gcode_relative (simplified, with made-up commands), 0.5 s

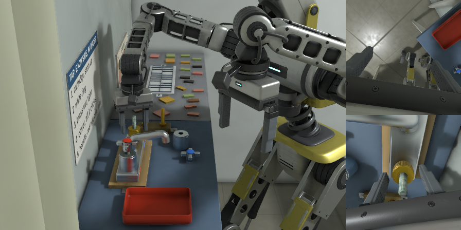R 425 -248 79, 0 0 -100, 96 -28 0, 58. L 478 292 317, 0 0 -100, 0 -100 0, 110. Base. Camera 1023 858 728, -50 -75 -43, -83 56 0

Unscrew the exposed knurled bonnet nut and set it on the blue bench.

T1 G91 G1 X0.1 Y-0.3 Z-7.2 A0.2 B-0.2 C-0.3 S0.6
